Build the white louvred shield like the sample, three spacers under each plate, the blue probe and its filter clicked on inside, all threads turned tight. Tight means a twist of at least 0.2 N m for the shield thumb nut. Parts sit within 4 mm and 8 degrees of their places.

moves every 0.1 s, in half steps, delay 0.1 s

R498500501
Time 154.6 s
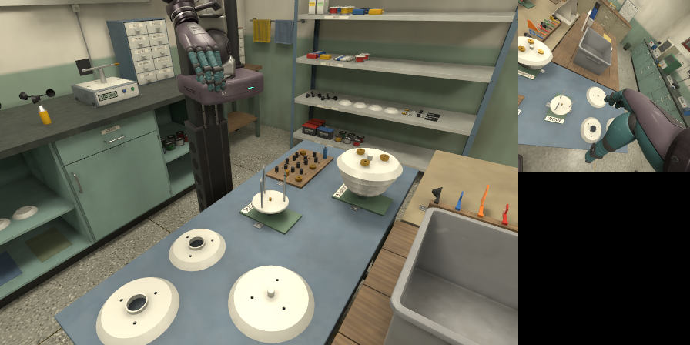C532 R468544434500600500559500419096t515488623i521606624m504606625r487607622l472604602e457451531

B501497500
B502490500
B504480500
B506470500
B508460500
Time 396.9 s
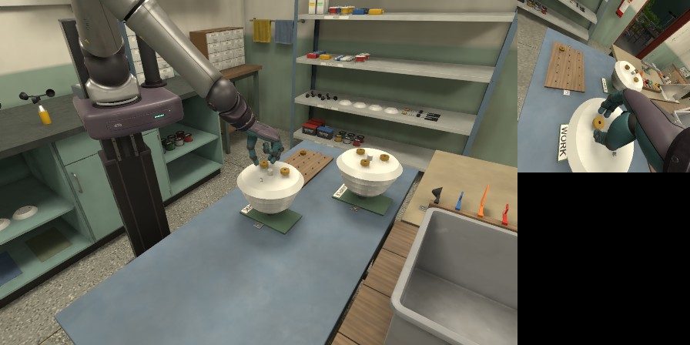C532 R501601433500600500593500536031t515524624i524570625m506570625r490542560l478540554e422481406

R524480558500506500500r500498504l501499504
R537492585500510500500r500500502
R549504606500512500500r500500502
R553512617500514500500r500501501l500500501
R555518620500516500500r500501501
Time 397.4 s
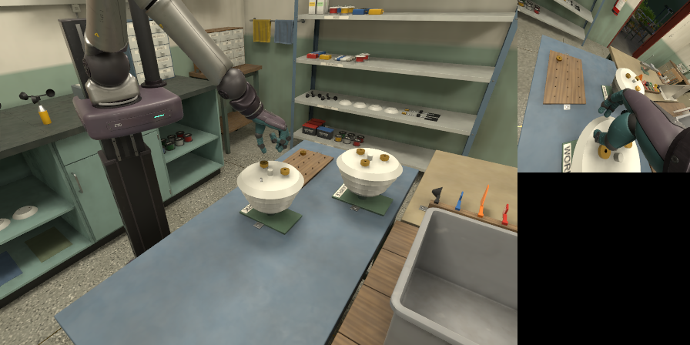C532 R508598448500600500595500530032t515523624i524571625m506571625r490540565l479539559e431476417

R555520620499516498500
R555524620499516498500e582516610
R554528619501514497500e576522613
R554532619500514500500e571528620
R553536617500514500500e565532633
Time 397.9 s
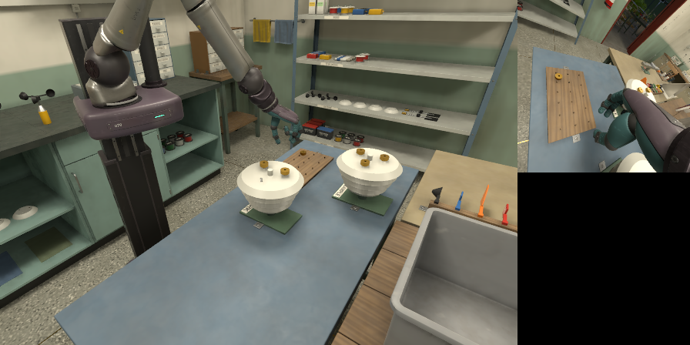C532 R521604473500600500598500519032t515523624i524571625m506571625r490540566l479539560e449478440

R554538619499514498500e556538641
R552542615499514498500
R552546615499514498500
R550552612500514500500
R549560610499514498500e518576656
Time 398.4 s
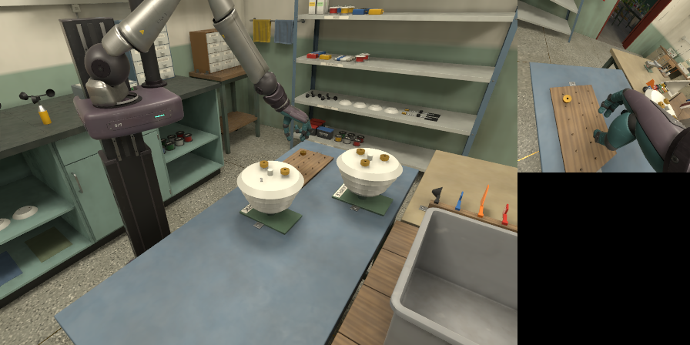C532 R533613497499600500600501509032t515523624i524571625m506571625r490540566l479539560e461486470

R546566605501512497500e521588617
R539576588501510497500e529594571
R529580566502508499500e531592542
R517570541500506500500
R507550521
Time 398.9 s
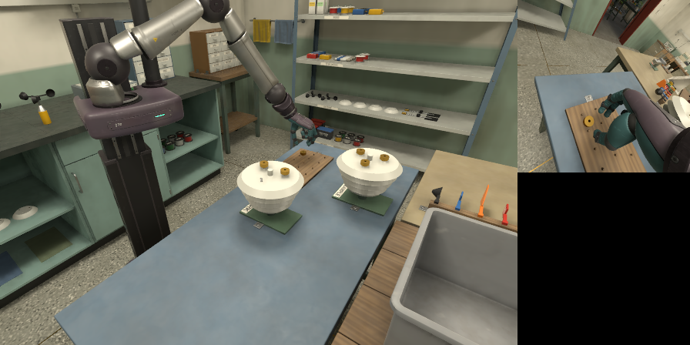C532 R542628516500600500600500501032t515523624i524571625m506571625r490540566l479539560e466503493

R501528506
hold
hold
hold
hold
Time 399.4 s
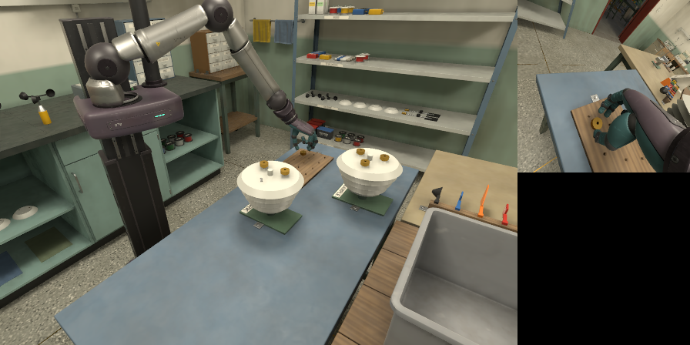C532 R543634518500600500600500500032t515523624i524571625m506571625r490540566l479539560e468510495

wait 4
R496498498
hold
hold
hold
R496508498
R496518498t500504500i500496500m500495500
R496526498
R497526499i500496500m500495500
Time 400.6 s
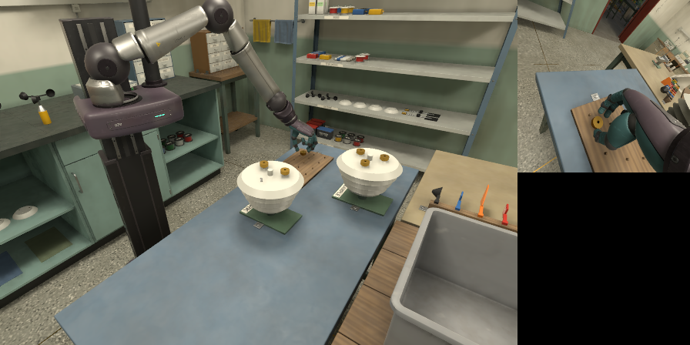C532 R543636518500600500600500500028t515525624i524569625m506568625r490540566l479539560e468510496

Rt500503500i500496500m500495500
R497508499t500503500i500496500m500496500
Ri500496500
Ri499500500
Rt501506498i499498499m500497498r500500498l500500498
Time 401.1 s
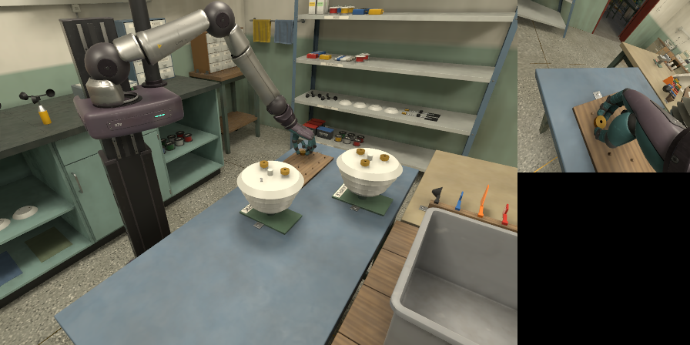C532 R543638518500600500600500500021t515528624i524564625m506563626r490540566l479539560e469513496

Rt501511497i499496499m500496498r500500497l501500497
R497494499r500500497
R497480499i499495499m500495499r500500497l501501497
R492458491502502499500r500500497
R486432476501504497500i499494498r500500497l500500498
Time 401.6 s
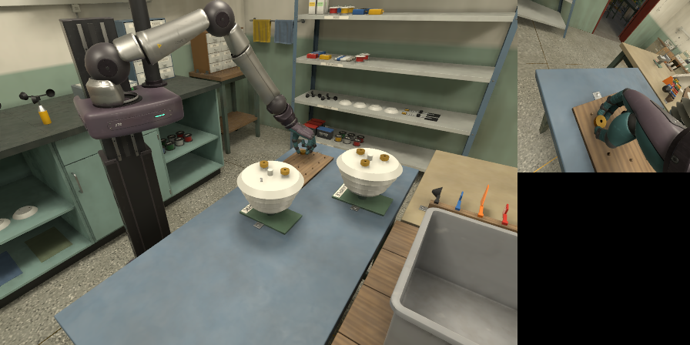C532 R543637518500600500600500500019t515529624i524564625m506563625r490540562l479540556e469513496

R476418449500506500500r500500497l500500498
R464412426500510500500
R457418405500514500500t500510498i500495499r500501497l500501498
R451424394500514500500
R449432386500516500500
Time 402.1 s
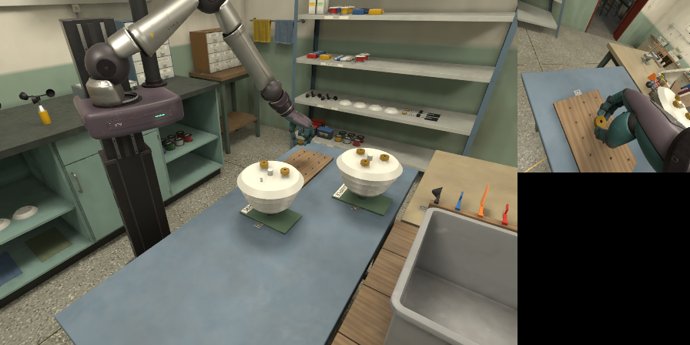C532 R537619503501600500600499493019t515529624i524564625m507562626r490541557l479540552e462493487

R445438384500516500500m499495498r499501499l500501499
R444442382500516500500
R444444382498516501500
R446448381499516503500r500502499l500501499
R446450381499516503500
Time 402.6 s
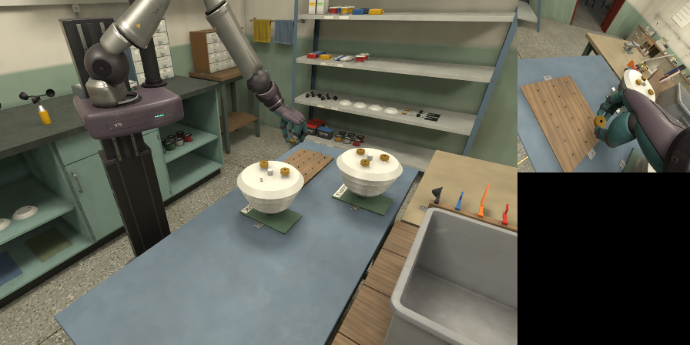C532 R526606478501600500598499481019t515529624i524564625m506562626r490542556l478542551e454478471

R445454380500518500500
R445456380500518500500
R444460378500518500500
R444462378500516500500
R443466376500516500500
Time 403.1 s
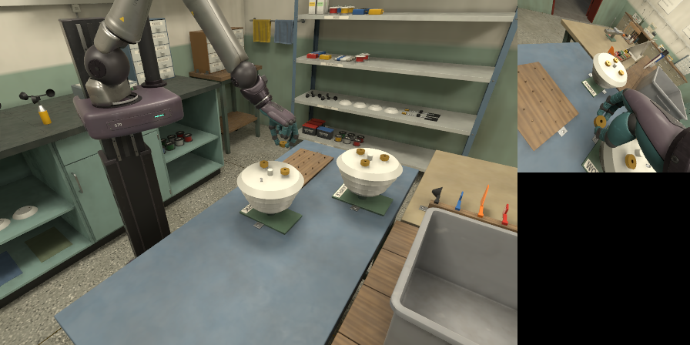C532 R516598455501600500595499470019t515529624i524564625m506562625r490543556l478542551e446470459

R443470376500518500500
R443478376500518500500
R445486375500518500500
R445502380498516501500
R452520392498516501500
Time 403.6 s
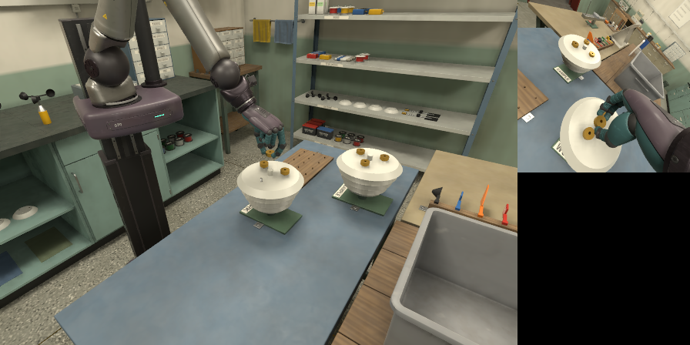C532 R504593428501600500591499458018t515529624i524564625m506562626r490543556l478542551e435465445

R462536418500512500500
R478540453
R488532479
hold
hold
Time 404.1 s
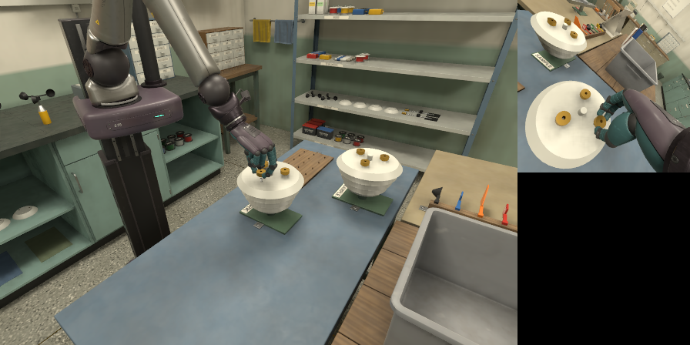C532 R499600415501600500588500452018t515529624i524564625m506562626r490543556l478542551e433469431

R497500502
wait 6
R498498501
hold
hold
hold
R497502499
R497506499
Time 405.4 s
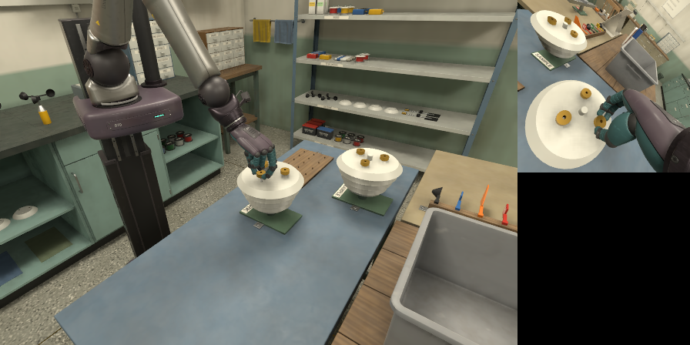C532 R499600415501600500588500452018t515529624i524564625m506562626r490543556l478542551e434470430

R497508499
R498508501
R498506501t499510497i498495498
R498506501
hold
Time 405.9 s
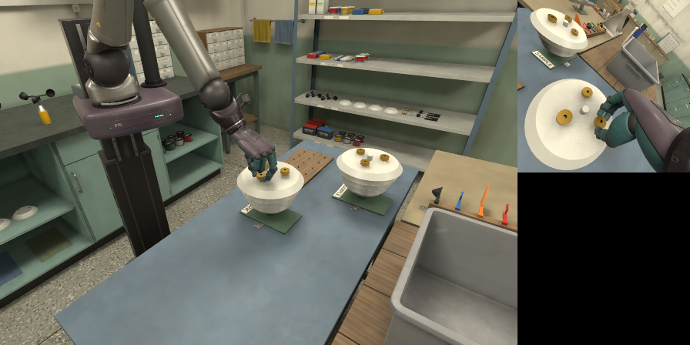C532 R499602415501600500588500452018t514529624i524563625m506562626r490543556l478542551e434471429

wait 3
Rt500505499i500498500m500497499
Rt500499500i500499500m500499500
R496498500t500498500i500502500m500502500
Rt500496500i500504500m500504500
hold
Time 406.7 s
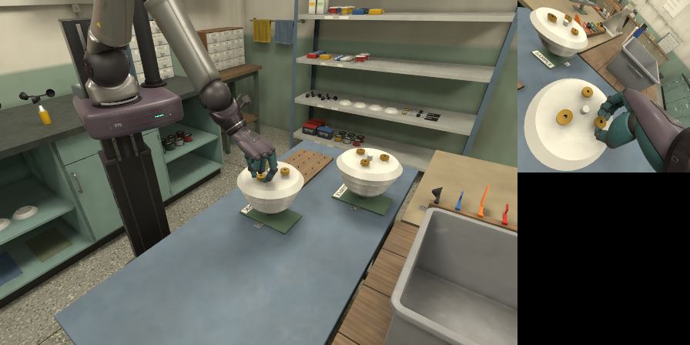C532 R499603415501600500588500452022t514527624i523565625m506564626r490543556l478542551e435471428

Rt500499500m500503500
Rm500503500r500499502l500500503
Rt501500500r500498506l500499504
R497492499t501498500i500503500m501503500r500498504l501497506
R497480499r500498506l501499503
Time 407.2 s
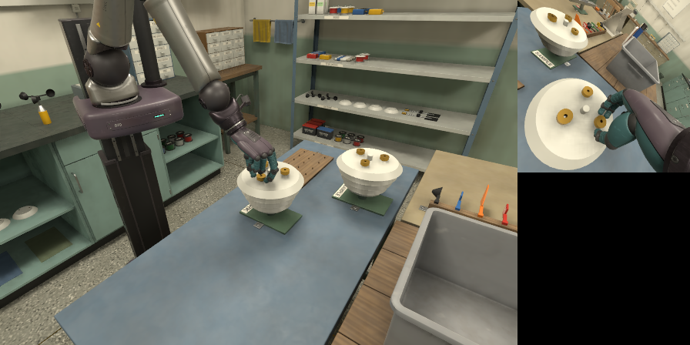C532 R499603415501600500588500452028t514525624i523568625m506569626r490542560l478541554e435471428

R498468501r500499505
R497462502l500500502
R498466501r500500502
hold
R497490499r500500501
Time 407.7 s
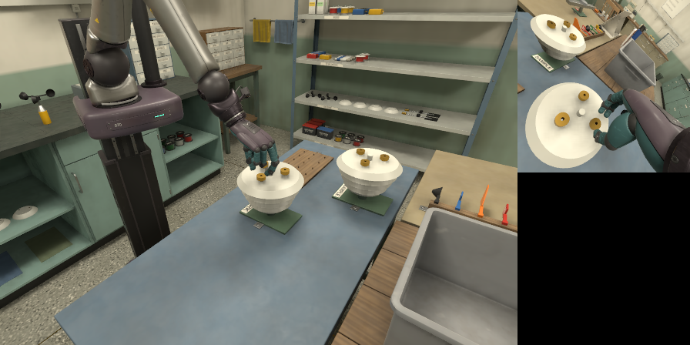C532 R499597415501600500588499452032t515523624i523571625m507570626r490540565l478540558e432468433

Rl501500501
hold
Rl500499501
hold
Rt515505501i501511501m500505501r500500501
Rt540525493i502533497m500521504r500498514l501499506
Rt550545477i503553486m499552498r497523546l497508530
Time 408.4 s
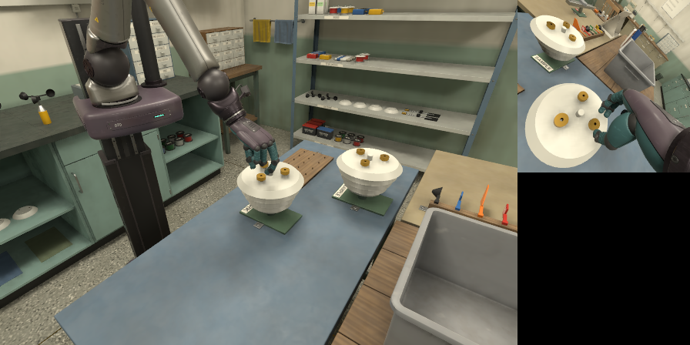C532 R499596415501600500588500452033t519524625i524574626m507572626r490540566l478539560e432467434

Rt535559461i502556474m498565484r493575547l487544543
Rt500559456i501534479m498550478r493603511l479576522
Rt486538471i500516486m499525484l485572494
Rt489514490i499502498m499510491r500525487l495535486
Rt498499502i496490510m499499501r500502499l500511491
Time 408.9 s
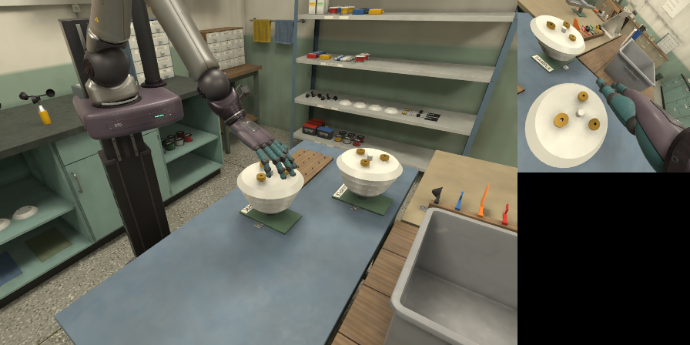C532 R499596415501600500588500452026t560602575i527640601m505647609r483640602l459616593e432467434

Rt498485510i491460525m499457518r501480513l501496503
Rt489472513i492430525m500411503r504430511l506461514
Rt478461508i495430513m502408464r506407476l515427497
Rt468457497i499449499m503446453r506431450l516432467
Rt476472494i501476496r502475455l504463461
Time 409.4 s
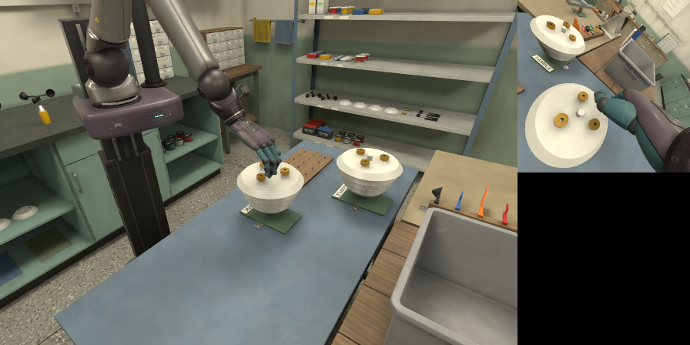C532 R499596415501600500588500452000t547576588i517574629m504559609r487565613l473575603e432467434

Rt486486494i501491498m500497491r501497480l505492474
Rt495496496i501494498m500499494r500500494l503500493
R495498503t498497498l501501495
R485498506i500498500
R475500512t499498499i500499500
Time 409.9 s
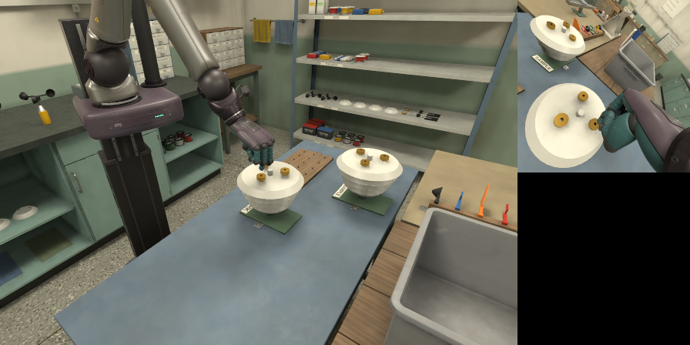C532 R499596415501600500588500452000t522546581i518547624m506543575r490540567l477538562e431467434

R468512516i500501500
R468526516e498514473
R475538512e510524465
R490538506i499502501e518528467
R513526511i499502501e528522489
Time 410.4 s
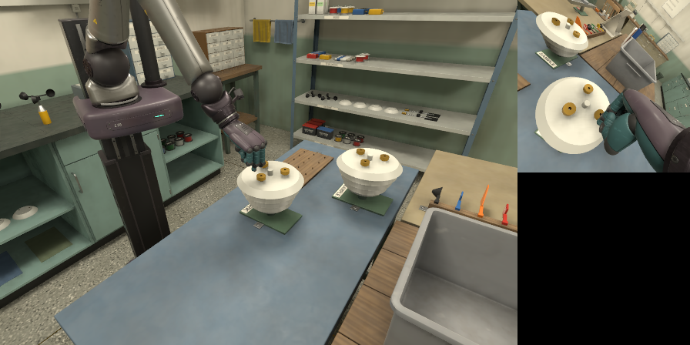C532 R494600417501600500588499452000t521544580i518546624m506543574r490540566l477539559e431468430

R533514513e534516511
R543504507e533512521
R543500491e527510515
R530498471e512510498
R513498458e499508482
